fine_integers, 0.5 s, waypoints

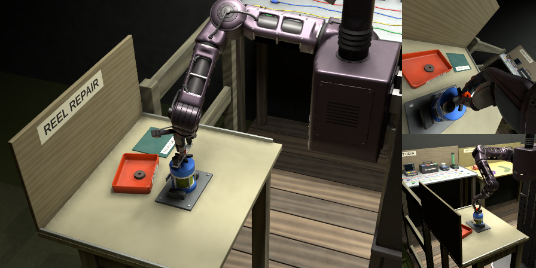R 476 -8 132, 0 0 -100, 52 -85 0, 9, tips 13 29 105, 20 48 105, 6 53 105, -8 35 47, -19 35 43. Base. Camera -99 1067 1075, 35 -73 -59, -92 -39 -6
47610,-822,13219,-30233,-8479,-21,922,1312,2868,10461,2023,4820,10496,569,5280,10508,-838,3511,4727,-1859,3541,4296,0,0,0

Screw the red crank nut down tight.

47309,-984,13265,-26229,-17243,11,1892,1290,2279,10484,2076,5425,10515,549,5834,10509,-836,3429,4724,-1810,3458,4350,18,1,-1
